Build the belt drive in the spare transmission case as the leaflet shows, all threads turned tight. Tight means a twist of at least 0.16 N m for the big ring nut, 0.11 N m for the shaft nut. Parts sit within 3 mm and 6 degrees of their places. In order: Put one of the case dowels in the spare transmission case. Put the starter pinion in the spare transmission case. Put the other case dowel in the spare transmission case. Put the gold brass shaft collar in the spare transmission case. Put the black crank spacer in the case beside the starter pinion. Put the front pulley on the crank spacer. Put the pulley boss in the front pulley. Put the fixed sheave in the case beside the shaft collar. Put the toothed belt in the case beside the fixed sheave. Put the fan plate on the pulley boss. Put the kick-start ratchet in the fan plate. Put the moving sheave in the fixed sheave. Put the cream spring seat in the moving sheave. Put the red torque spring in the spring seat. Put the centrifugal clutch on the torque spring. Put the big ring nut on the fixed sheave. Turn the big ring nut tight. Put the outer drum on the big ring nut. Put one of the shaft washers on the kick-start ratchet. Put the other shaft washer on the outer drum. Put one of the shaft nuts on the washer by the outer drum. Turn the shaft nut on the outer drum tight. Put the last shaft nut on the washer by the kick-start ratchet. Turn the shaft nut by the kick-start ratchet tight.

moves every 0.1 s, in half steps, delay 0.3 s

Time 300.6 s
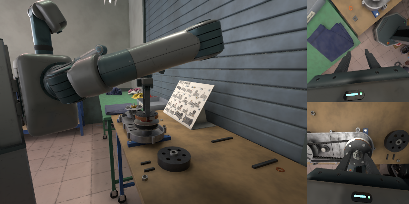C513 R489560442500600500521500402052e536486369 L401538554500600500483500401056e324505561

R498502497500372500500
R500502496500408500500e503512520
R501502497
hold
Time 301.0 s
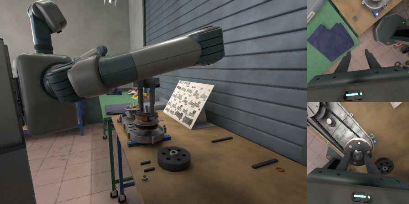C513 R489560442500600500590500456052e537489369 L401538554500600500483500401056e324505561

hold
hold
R501500497500500500460
R501500497500500500460
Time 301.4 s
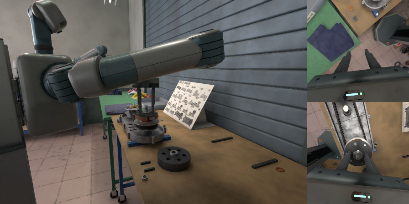C513 R489560442500600500600500494052e537491369 L401538554500600500483500401056e324505561

R501500497500500500460
R499500498502500499490
R499500498502500499490
R499500498500500500490
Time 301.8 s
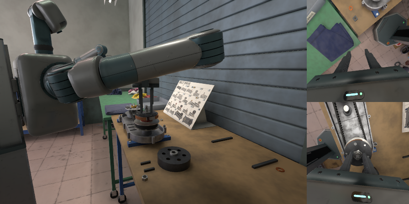C513 R489560442500600500600500495038e537491369 L401538554500600500483500401056e324505561

hold
hold
hold
hold
